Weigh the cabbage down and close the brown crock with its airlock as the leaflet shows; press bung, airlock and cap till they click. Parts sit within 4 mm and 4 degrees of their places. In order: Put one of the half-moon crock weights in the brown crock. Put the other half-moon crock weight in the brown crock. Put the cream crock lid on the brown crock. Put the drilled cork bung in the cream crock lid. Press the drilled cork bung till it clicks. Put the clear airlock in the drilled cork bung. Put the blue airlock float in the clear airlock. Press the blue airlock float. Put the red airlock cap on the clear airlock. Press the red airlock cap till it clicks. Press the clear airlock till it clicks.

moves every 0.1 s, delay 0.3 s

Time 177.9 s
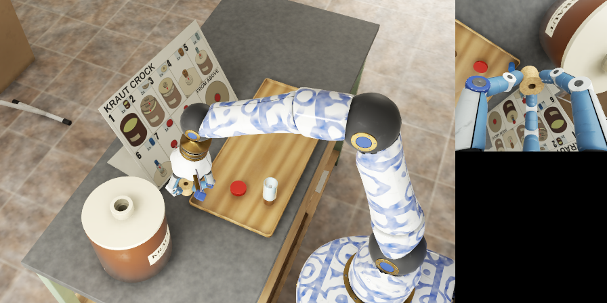C553 R472746413483598508405481526025t500479645i518510645m483511645e555657382

R454494483499494500500
R461501486499496500500
R472504490500497501500
R483505494t500532480i460478465m538476467
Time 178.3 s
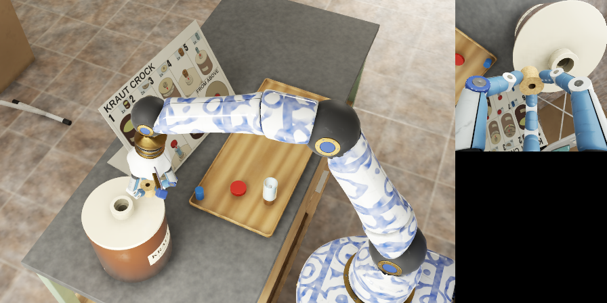C553 R451738406484599505402484515025t500479645i518510645m483511645e540665385

R493502497
hold
hold
hold
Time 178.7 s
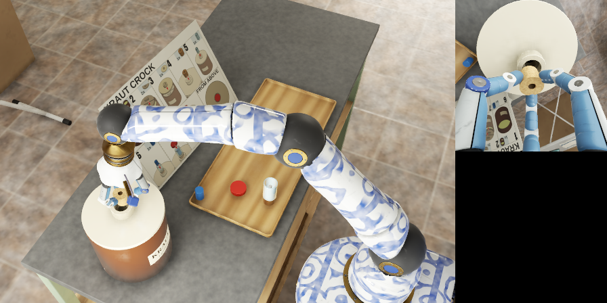C553 R438739401485599504402484511025t500479645i518510645m482510645e528674386

R500503500
R499505500
R499507500
R499508500
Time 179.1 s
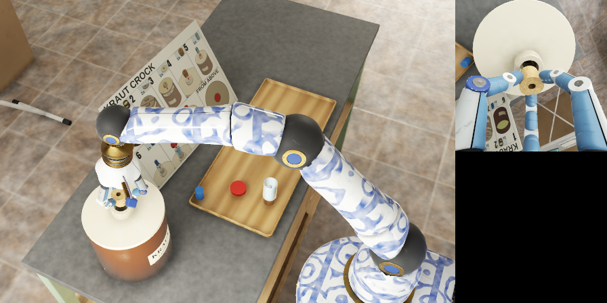C553 R438739401484599504402484511025t500479645i518510645m482510645e529674386

R500508500500500501500
R500508500
R500507500
R500505500
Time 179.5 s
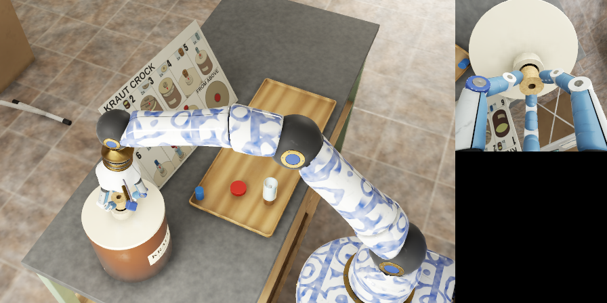C553 R438742401484599504402483511025t500479645i518510645m482510645e528674386

R501503500
hold
hold
hold
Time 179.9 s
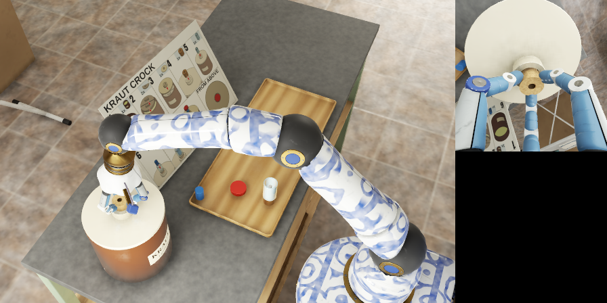C553 R438745401483599504402483511025t500479645i518510645m482510645e528674386

Rt500517492i476487486m522486487
Rt500501500i499500500m501500500
Rt500499500i501500500m499500500
Rt500499500i501500500m499500500
Rt500498499i501500499m499500499
Rt500497499i501500499m499500499
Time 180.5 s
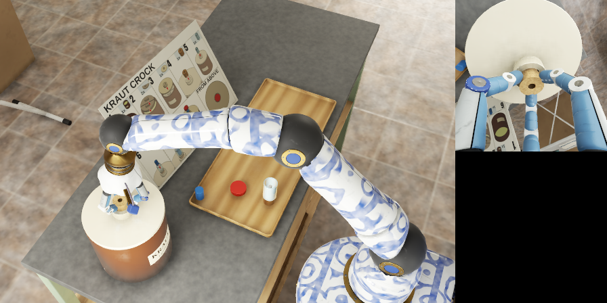C553 R438745401483598504402483511028t500478645i519512646m481511646e528674386

Rt500497500i501501499m499501499
hold
R500497500t500494501i504503500m496502500
R500491500t500492502i505503501m495503501
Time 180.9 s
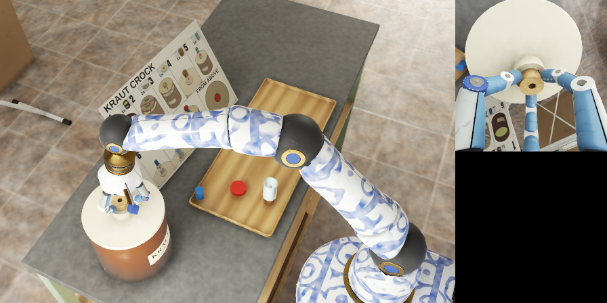C553 R438745401483599504402483511032t500476644i521512646m479512645e528674386

R500487499500498500500t500491501i507504501m493504501
R500485499500496500500t500496501
R500488498502491500500t500498501m496502501
R500494497504483501500i502501500
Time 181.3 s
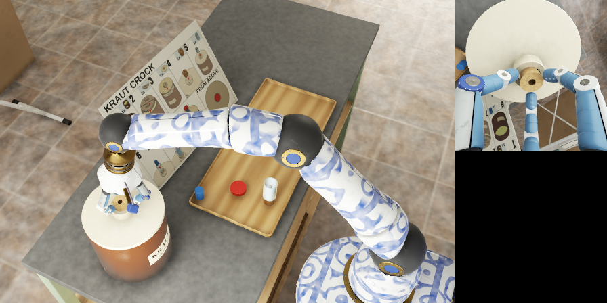C553 R438743401483599504402483510042t500469646i525515646m476514646e529674386

R500499494505475502500t500499500i502501500m498501500
R500501493507469502500t500499500m498501500
R500500492508466502500t500498500i502501500m498502500
R500500492509464502500i502501500m498501500
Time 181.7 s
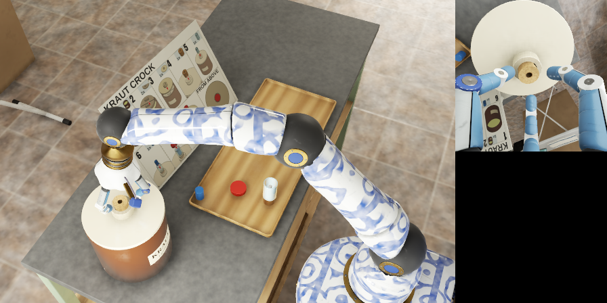C553 R438739400482598504402482491051t500466647i529517646m471517647e530672386

R500500492510464502500t500497500i502501500m498501500
R500500492510464502500t500498500
R500500492510464501500t500498500i502501500m498501500
R500500492511464501500
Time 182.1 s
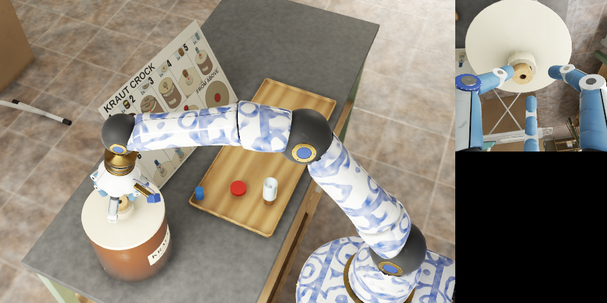C553 R437739397478597505416483448055t500464647i531518646m469518646e532671387

R500501493511467501500t500498500i502501500m498501500
R500500493509472501500
R501500494506479501500
R500500497505486501500
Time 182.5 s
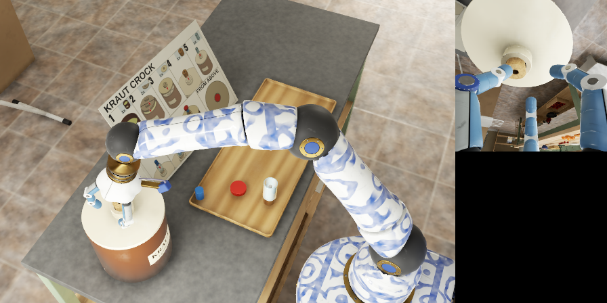C553 R437739393473596507461495408060t500462647i533519646m467519646e535669388

R501500499503493500500
R500500499501497500500
hold
hold
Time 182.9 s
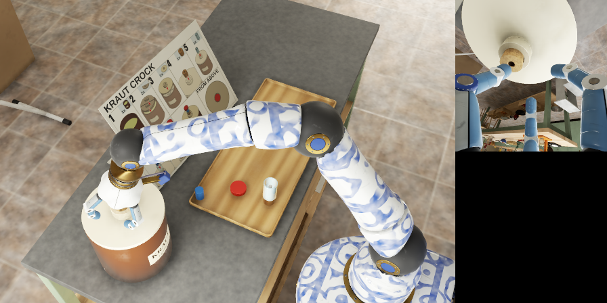C553 R437739391470595507488504401062t500461647i534520646m466519646e536668388

R500503500
R500506500
R499508500
R500508500
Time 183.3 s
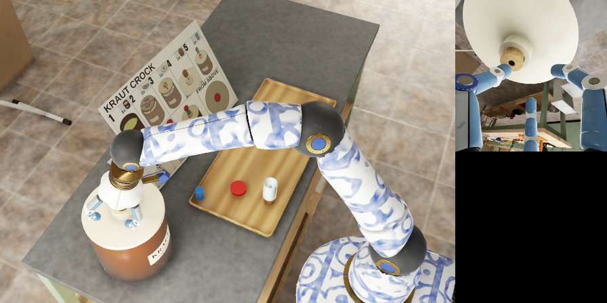C553 R437740391470595507490504401062t500461647i534520646m466519646e536668388

R500509500
R499509500
R498512500
R498514501
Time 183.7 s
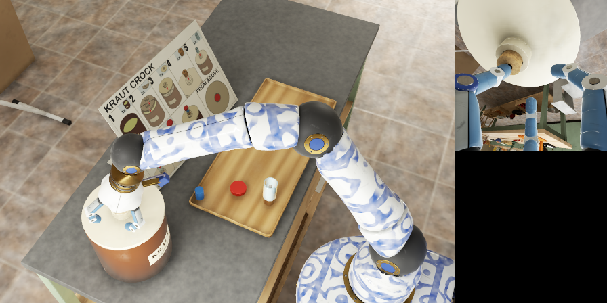C553 R437743391470595507490505401062t500461646i534520646m466519646e536668388

R498514501
R498512500
R499506500t500498502
R500500500
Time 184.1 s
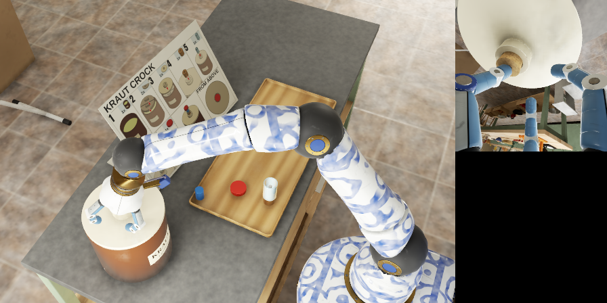C553 R437743391469594510490507401061t500462645i534520646m466519646e536668388

R500492500t500498502
R501487500t500498502
R501489500t500499500
Rt500501499
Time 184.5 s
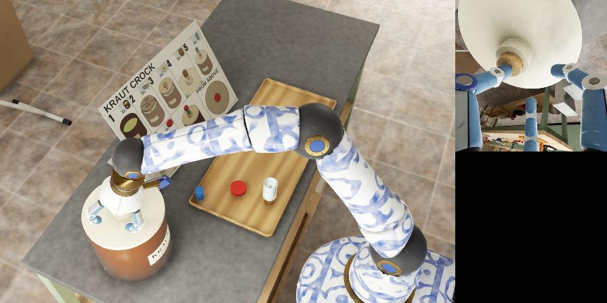C553 R437743391470595510490507401062t500462646i534520646m466519646e536668388

hold
R500499500
hold
hold
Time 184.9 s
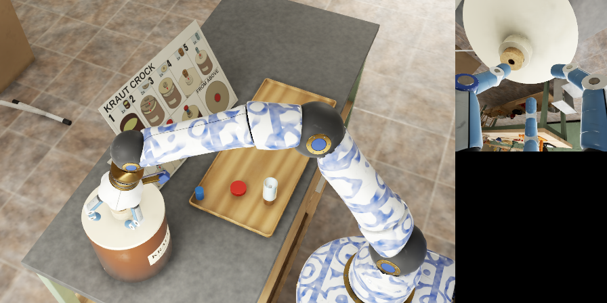C553 R437739391470595508490505401063t500460647i534520646m466519646e536668388

hold
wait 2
R501494500500501500500
R503486501499502500500
R512478505498507500500
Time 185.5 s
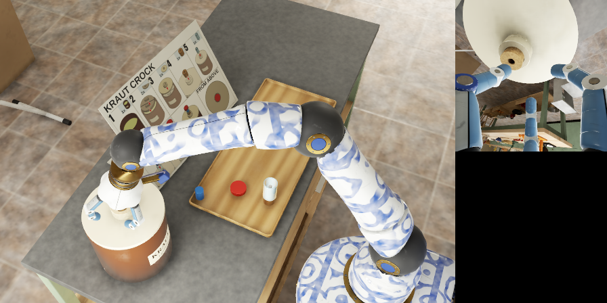C553 R437739391470595507490504401062t500461646i534520646m466519646e537668388

R522475511497513501500t500501500i499499500m501499500
R536481519495520502500i500499500m501500500
R546491524493525502500t500500501
R548500525492528502500t500501500i499500500
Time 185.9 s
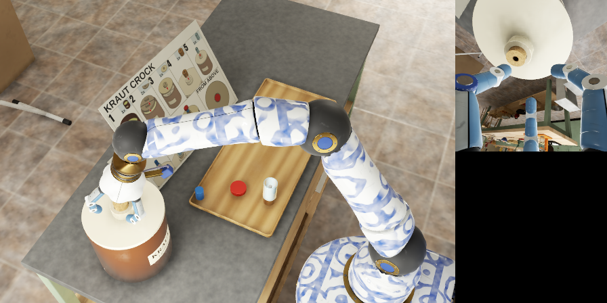C553 R442731393470595508479502402062t500461646i534520646m466519646e542664387

R546507523492529502500
R542511522492530502500i499500500m501499500
R540513521492530502500t500501500i499499500
R538514520492530502500t500505499i494496499m506496499
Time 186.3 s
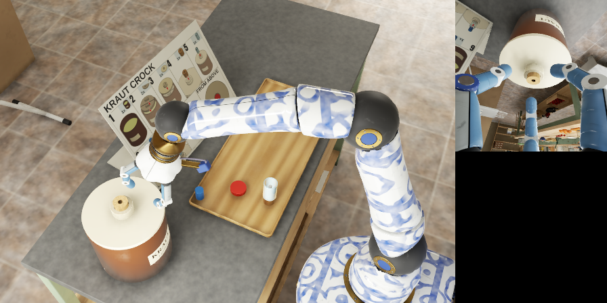C553 R461730403469594510444490418060t500462647i533519646m467519646e559655381

R537515519493530502500t500502500i498499500m501499500
R536516518493530502500t500507499i492496498m508495498
R535517517493529502500t500500501i500500501m501500500
R534518518493529501500i501501501m499501501
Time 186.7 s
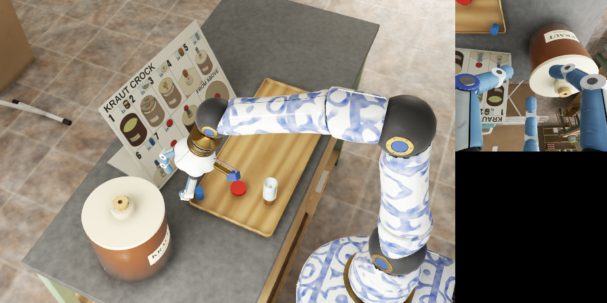C553 R478736411469594514415479453053t500465646i530517646m470517646e570652375

R534518518493530501500
R534520518493530501500t500498500i502501500
R535521518494530502500
R536523518495530502500
